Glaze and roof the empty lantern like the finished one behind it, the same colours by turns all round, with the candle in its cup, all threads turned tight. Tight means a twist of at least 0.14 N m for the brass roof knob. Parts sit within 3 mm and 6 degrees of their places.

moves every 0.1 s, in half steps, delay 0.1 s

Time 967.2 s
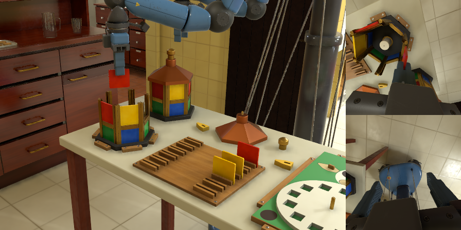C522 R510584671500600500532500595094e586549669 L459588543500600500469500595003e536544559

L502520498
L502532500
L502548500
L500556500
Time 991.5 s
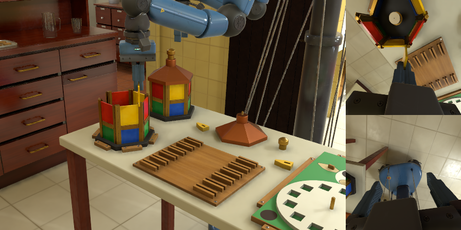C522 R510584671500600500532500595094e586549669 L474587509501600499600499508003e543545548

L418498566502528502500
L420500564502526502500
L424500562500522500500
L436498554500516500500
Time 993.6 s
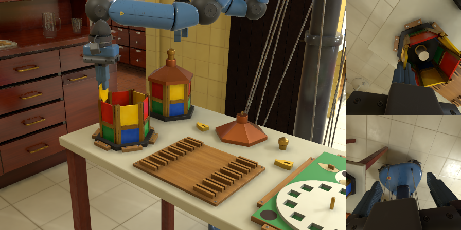C522 R510584671500600500532500595094e586549669 L448596531500600501598500480003e525537552

L502544500
L502528500
L502512500
hold
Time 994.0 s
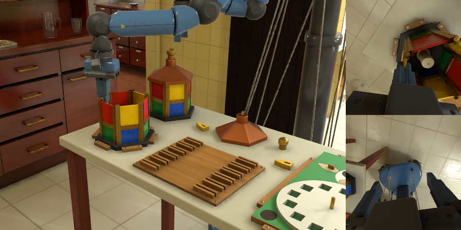C522 R510584671500600500532500595094e586549669 L448606531500600500598500480003e524536552

hold
hold
L502502500500500500517
hold
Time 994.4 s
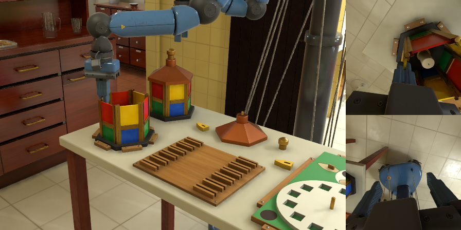C522 R510584671500600500532500595094e586549669 L448606531500600500598500480003e524536552

hold
hold
hold
hold
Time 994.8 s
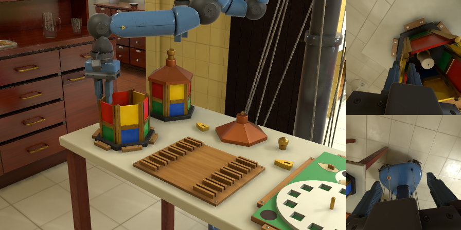C522 R510584671500600500531500595094e586549669 L448606531500600500598500480020e524536552

L500494500
L500474500
L502454498
L514440494
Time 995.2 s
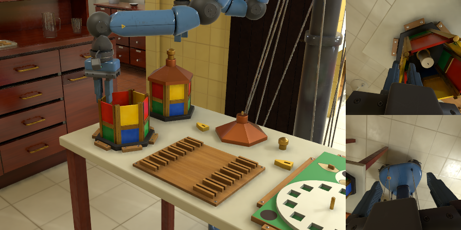C522 R510584671500600500532500595094e586549669 L448602531500600500598500480020e525537552

L530440489500500498540
L555472480500500498540
L571508472500500500540
L565522474500500500540
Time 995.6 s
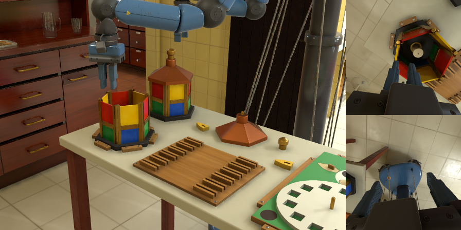C522 R510584671500600500532500595094e586549669 L457594527500600500598500480020e534542553

L545518481500500500537
L522510493
L506504498
hold
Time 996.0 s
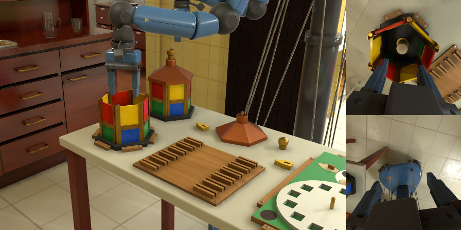C522 R510584671500600500532500595094e586549669 L465597524500600500598500480062e539544553

hold
hold
hold
B500497504
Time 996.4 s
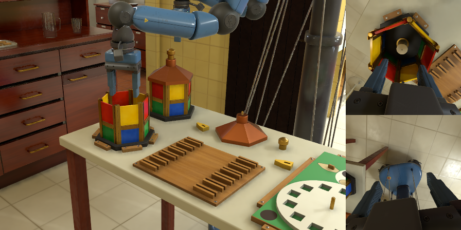C522 R510584671500600500532500595094e586549669 L464597524500600500598500480062e539544553

B502487514
B505473528
B509460542
B511450552
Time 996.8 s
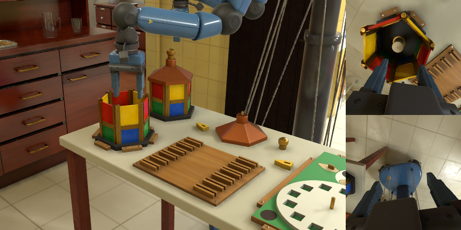C522 R508584671500600501526499597094e583549677 L471598522500600501599500485062e545544558

B513443558
B513441561
B513444560
B512450555
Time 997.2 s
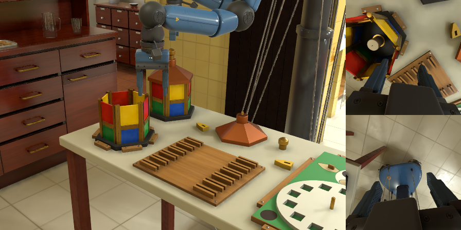C522 R500584680500600500508500600094e573549698 L491597526500600500600500503062e557544573

B510458546
B507469535
B504482520
hold
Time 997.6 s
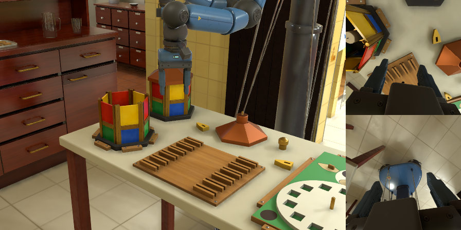C522 R493584683500600500495500600094e565549708 L503597529500600500599500516062e563544583

hold
hold
hold
hold
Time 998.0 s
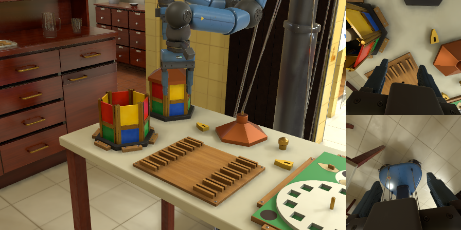C522 R494584682500600500495500600094e565549708 L504597528500600500599500516062e563544582

hold
hold
hold
hold
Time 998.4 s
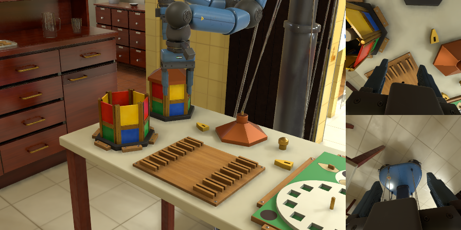C522 R493584683500600500495500600094e565549708 L504597529500600500599500516062e563544582

hold
L520506501500496500500
L542512505500490500500
L564518510500480500500
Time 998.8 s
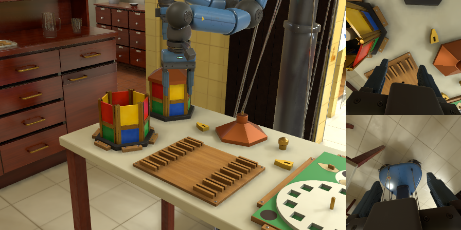C522 R493584682500600500495500600094e565549708 L507598529500600500598500519062e566545584

L580522510500474500500
L584524510500470500500
L580524508500466500500
L574524508500466498500
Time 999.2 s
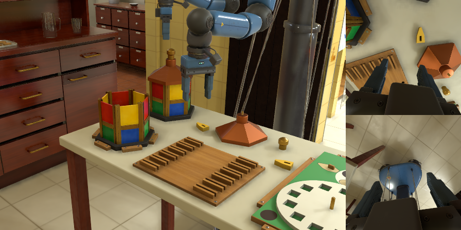C522 R493584682500600500495500600094e565549708 L523603531500600500592500538062e577549592

L574524508500468498500
L576524508500468500500
L578524508500466500500
L580524510500470500500
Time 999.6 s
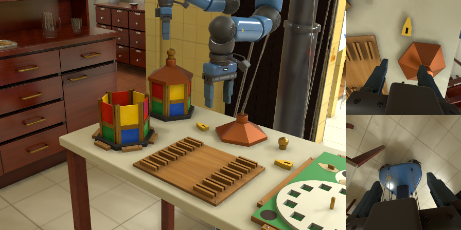C522 R493584682500600500495500600094e565549708 L540608532500600500580500560062e585551600

L578524508500474500500
L560520508500482498500
L538512505500490498500
L518506501
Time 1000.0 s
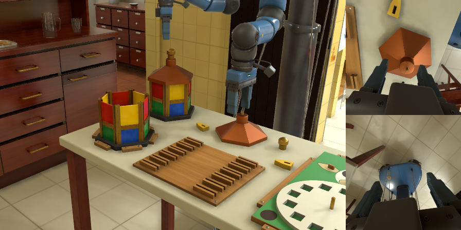C522 R494584682500600500495500600094e565549708 L554613534500600500568500573062e589552606

L506502500
hold
hold
L502518500
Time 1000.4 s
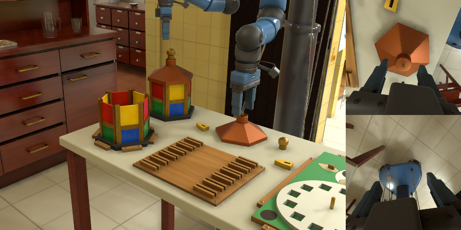C522 R493584682500600500495500600094e565549708 L556613534500600500568500574062e589552607

L502534500
L500536500
L500530500
L500518500
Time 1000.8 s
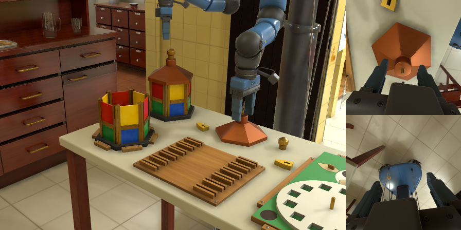C522 R493584682500600500495500600094e565549708 L556620534500600500568500574062e589552606

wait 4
L500500500500500500460
L500500500500500500460
L500500500500500500460
hold
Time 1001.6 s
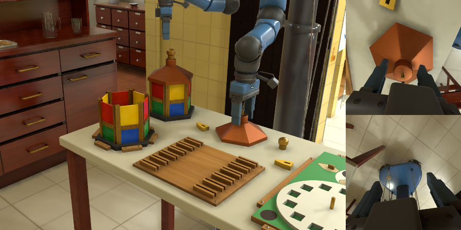C522 R493584682500600500495500600094e565549708 L556622534500600500568500574062e589552606

hold
L500498500500500500460
L500498500500500500465
hold
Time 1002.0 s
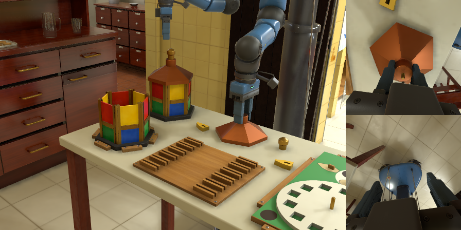C522 R493584682500600500495500600094e565549708 L556622534500600500568500574035e589552606

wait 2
L500494500
L502474500
L500450500498500500500
L498422500
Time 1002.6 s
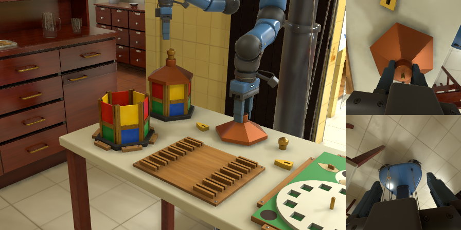C522 R493584682500600500495500600094e565549708 L556618534500600500568500574035e589552607

L492404500500498500500
L466408497500494500500
L438422496500492500500
L414442494502486500500
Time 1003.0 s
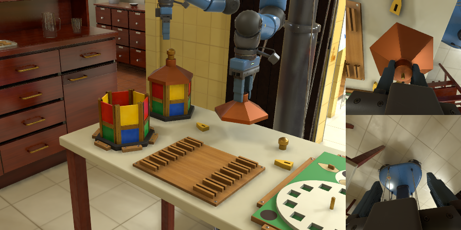C522 R493584682500600500495500600094e565549708 L553601534500600499566501575035e589552605

L402460491502482500500
L398468491500478500500
L398470493500476502500
L398468493500474502500
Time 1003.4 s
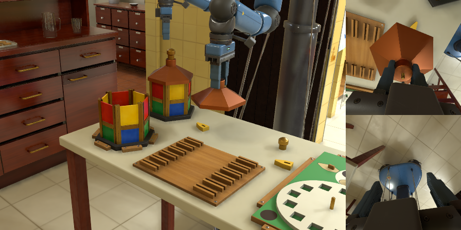C522 R493584682500600500495500600094e565549708 L530591532501600500554500584035e577549592

L398470493500474502500
L396474493500472502500
L396480493500472500500
L396488493500472500500
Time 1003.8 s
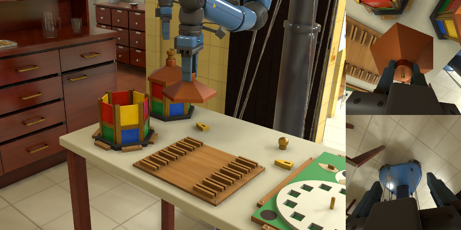C522 R493584682500600500495500600094e565549708 L507585531500600500535500594035e562544582

L394492491500472502500
L394494491500474502500
L396496493498476502500
L400498493498480502500
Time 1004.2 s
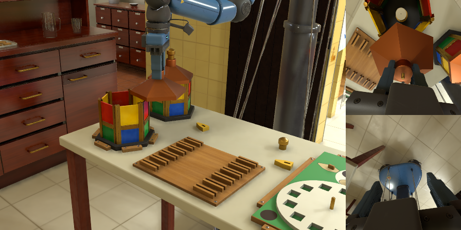C522 R493584682500600500495500600094e565549708 L487584529501600500517500598035e550537577

L406496493500484502500
L428496494500488502500
L452498497500492500500
L478500497
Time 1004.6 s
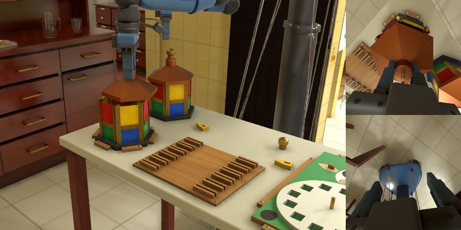C522 R493584682500600500495500600094e565549708 L466584528500600500504500600035e532521571

hold
hold
L502496500
L502498500
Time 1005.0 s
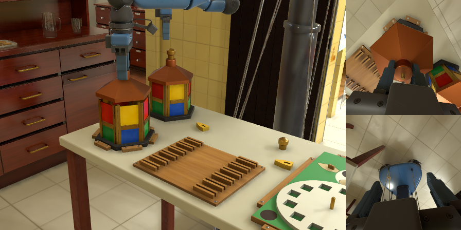C522 R493584682500600500495500600094e565549708 L464584528500600500503500600035e531520570

L500506500
L500514500500502502500
L500514502
L502512502500500500500
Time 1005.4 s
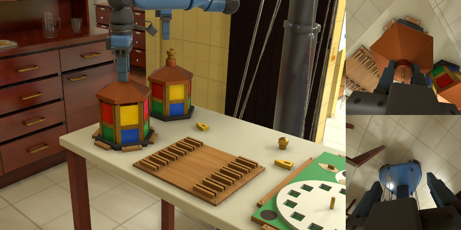C522 R493584682500600500495500600094e565549708 L464586527500600500504500600035e532520570

L502510500
L500510500
hold
hold
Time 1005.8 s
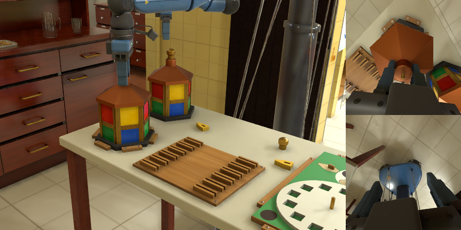C522 R493584682500600500495500600094e565549708 L464589528500600500504500600035e531520570

hold
hold
L502500500500500500527
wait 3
L500500500
L500500500
